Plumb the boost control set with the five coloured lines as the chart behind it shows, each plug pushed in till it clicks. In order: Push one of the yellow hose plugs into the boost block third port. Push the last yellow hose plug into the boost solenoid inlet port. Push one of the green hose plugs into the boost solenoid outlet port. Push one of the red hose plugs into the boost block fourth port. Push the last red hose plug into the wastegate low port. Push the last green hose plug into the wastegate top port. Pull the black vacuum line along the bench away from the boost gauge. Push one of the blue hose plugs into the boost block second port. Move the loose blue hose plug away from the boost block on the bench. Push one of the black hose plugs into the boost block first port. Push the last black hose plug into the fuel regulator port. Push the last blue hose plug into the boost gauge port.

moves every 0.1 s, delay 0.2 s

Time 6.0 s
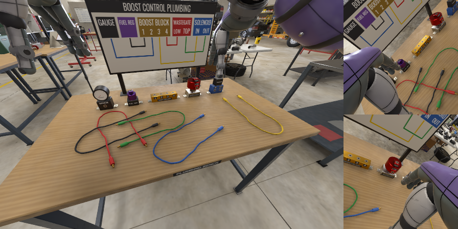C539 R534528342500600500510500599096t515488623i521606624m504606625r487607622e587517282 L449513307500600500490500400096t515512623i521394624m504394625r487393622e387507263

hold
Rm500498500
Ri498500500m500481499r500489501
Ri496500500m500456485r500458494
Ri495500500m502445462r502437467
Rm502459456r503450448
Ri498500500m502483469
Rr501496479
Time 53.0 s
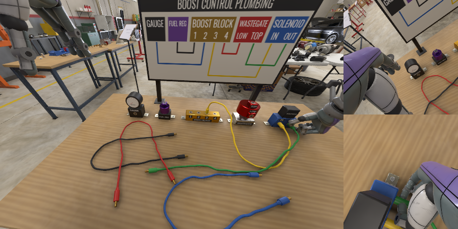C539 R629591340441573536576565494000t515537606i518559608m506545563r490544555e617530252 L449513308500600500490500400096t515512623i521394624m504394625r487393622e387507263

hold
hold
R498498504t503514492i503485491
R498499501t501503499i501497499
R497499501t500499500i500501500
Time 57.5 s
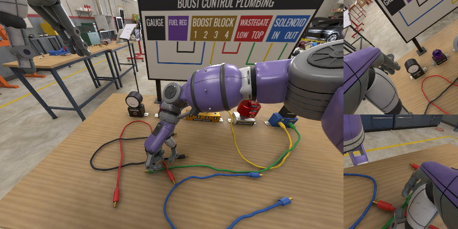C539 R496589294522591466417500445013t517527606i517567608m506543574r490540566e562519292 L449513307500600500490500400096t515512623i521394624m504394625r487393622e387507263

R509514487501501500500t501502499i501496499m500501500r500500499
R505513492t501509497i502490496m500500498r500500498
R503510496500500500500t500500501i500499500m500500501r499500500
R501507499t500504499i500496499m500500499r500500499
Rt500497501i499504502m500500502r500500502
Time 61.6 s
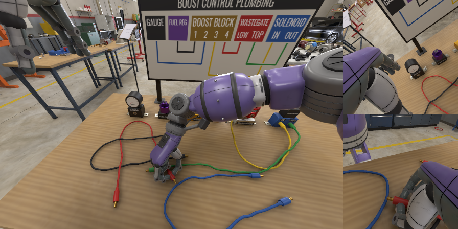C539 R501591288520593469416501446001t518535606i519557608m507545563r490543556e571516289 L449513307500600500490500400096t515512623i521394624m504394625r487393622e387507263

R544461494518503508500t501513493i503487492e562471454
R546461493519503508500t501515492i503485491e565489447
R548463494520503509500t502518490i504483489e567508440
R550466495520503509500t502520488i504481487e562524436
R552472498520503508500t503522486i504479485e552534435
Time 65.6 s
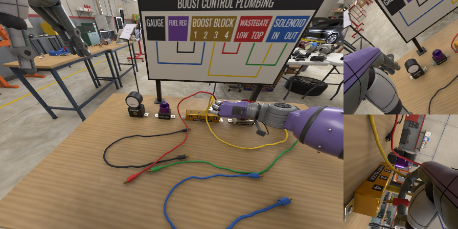C539 R550578359474535590404486477001t515535607i522556608m507545562r490543556e613542257 L449513307500600500490500400096t515512623i521394624m504394625r487393622e387507263

hold
hold
R500501501
R500502501499500500500
R499503501
R500504501
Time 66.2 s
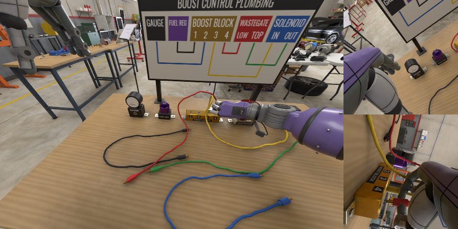C539 R550578359473536589404484477001t515535607i522556608m507545562r490543556e613543258 L449513307500600500490500400096t515512623i521394624m504394625r487393622e387507263

R500504500
hold
R500501500
R501502500
hold
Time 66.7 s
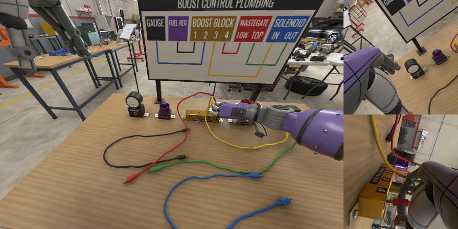C539 R550580359473536589404484477001t515535607i522556608m507545562r490543556e613544258 L449513307500600500490500400096t515512623i521394624m504394625r487393622e387507263

R500501500
hold
hold
hold
R501501501500500501500t504515492i500486492
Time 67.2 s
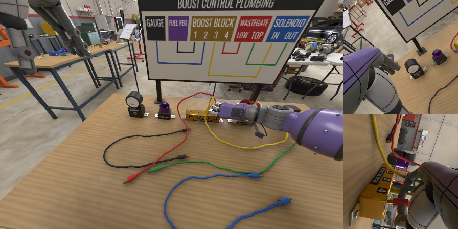C539 R550580359473536589404484477001t515535607i522556608m507545562r490543556e613544258 L449513307500600500490500400096t515512623i521394624m504394625r487393622e387507263

R502501501499500502500t504517490i500484490
R502501501t505519488i502482488
R502501501499500501500t505517490i503484490
R502503501t504513493i502487493
R501505501
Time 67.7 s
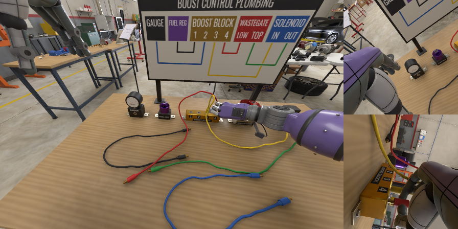C539 R551580359472537589404482477001t515535606i519556608m507545562r490543556e613544258 L449513307500600500490500400096t515512623i521394624m504394625r487393622e387507263

R501507501t504516491i503485491
R502508501t505518489i503483488
R503509501t505520488i503481487
R502510501t506522486i505479485
R502512501t506524484i505477483
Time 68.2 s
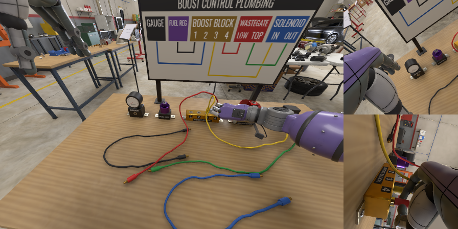C539 R551581359472536589404481477001t515535606i519557608m507545562r490543556e612545258 L449513307500600500490500400096t515512623i521394624m504394625r487393622e387507263

R502513501
R502513501
hold
hold
hold
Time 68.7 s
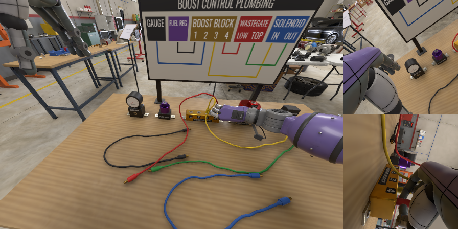C539 R551583359472536589405481477000t513536606i519557608m507545562r490543556e612546258 L449513307500600500490500400096t515512623i521394624m504394625r487393622e387507263

hold
R501506501t507523485i505477484
R500504501t506516490i503484489m500499503r500499502
R500503501t505503498i500499497m500499506r500499505
Rt504492501i499509500m500498508r500498509
R500503500t503490502i498511500m500500506r500498508
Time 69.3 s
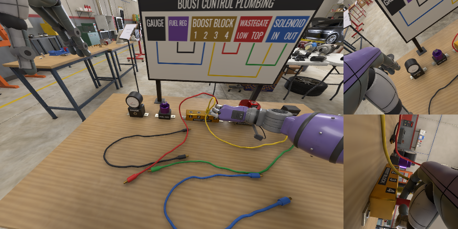C539 R551583359472537589404481477000t514536606i519557608m507545564r490542557e612546258 L449513307500600500490500400096t515512623i521394624m504394625r487393622e387507263

R500501498t503489502i499510500m500501504r500499505
R502498495t502494501i499507500m500500504
R503497491t502497500r500500501
R505495484
R506491478t500500499
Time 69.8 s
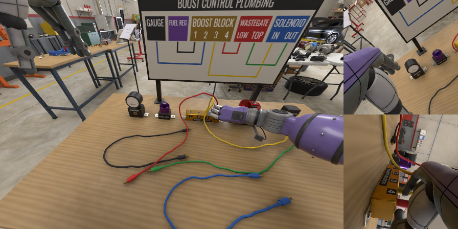C539 R551583358472537589404482478018t517525607i517570607m507544573r490540566e614546256 L449513307500600500490500400096t515512623i521394624m504394625r487393622e387507263

R508485475t499502499i500499500
R507480474t499502500i500497500
R502476475497501501500
R496474479493503502500i500498500
R484474486486506504500i500499500
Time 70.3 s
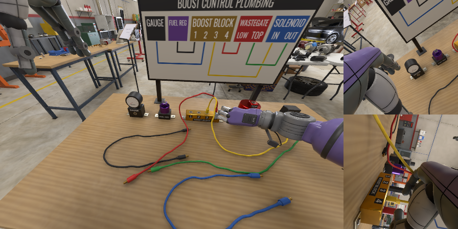C539 R555576345473537589404481478016t517526606i517569608m507543574r490540566e620540243 L449513307500600500490500400096t515512623i521394624m504394625r487393622e387507263

R473473491479509506500
R465478492477511507500
R461482490476511507500
R456488486475512507500
R451493482473513507500
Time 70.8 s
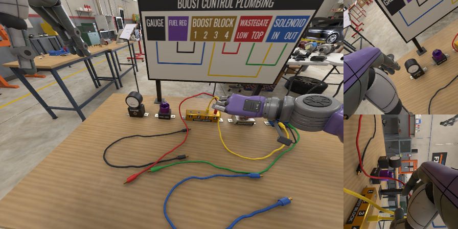C539 R542564338480561576405469501014t517526607i517568608m507543574r490540566e617518247 L449513307500600500490500400096t515512623i521394624m504394625r487393622e387507263

R447499477472514507500
R447505474472513507500
R448510472474512507500e459473525
R449514471475512507500e467491526
R452518470476511507500e475507529
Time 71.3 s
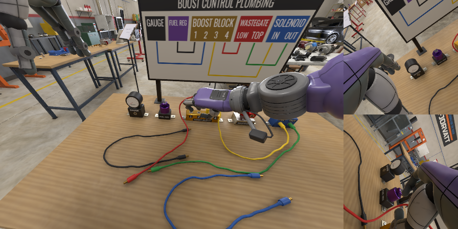C539 R515564325484589542415466540014t517526607i517568608m507543574r490540566e595490261 L449513307500600500490500400096t515512623i521394624m504394625r487393622e387507263

R454522469476511507500e481521532
R457525469477511507500e487539535
R459529468477511507500e486542534
R463531467477511507500
R468532470479511507500
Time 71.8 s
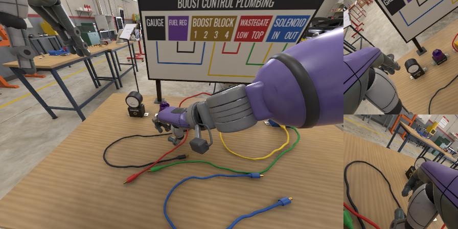C539 R490576307478597503430482569014t517526607i517568608m507543574r490540566e583503279 L449513307500600500490500400096t515512623i521394624m504394625r487393622e387507263

R475527476483508506500
R483520483488506504500
R491511491493503502500
R497505496
R500501499
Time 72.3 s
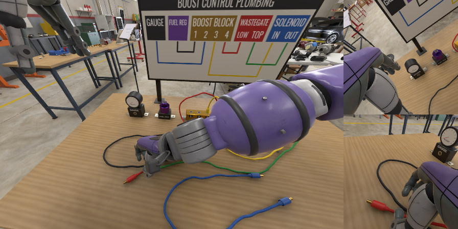C539 R476589293467592477443500582014t517526607i517568608m507543574r490540566e576519288 L449513307500600500490500400096t515512623i521394624m504394625r487393622e387507263

hold
hold
R497501498
R491503494
R487507490500501501500
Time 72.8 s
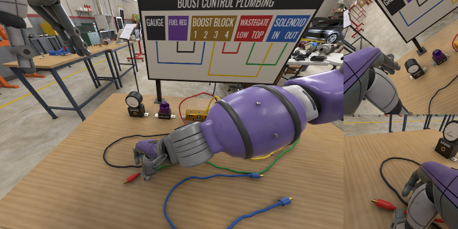C539 R475590292467591476443501582014t517526607i517568608m507543574r490540566e575519288 L449513307500600500490500400096t515512623i521394624m504394625r487393622e387507263

R486511489e486515507
R490512492501500500500
R495511496
R498508499
R500505500
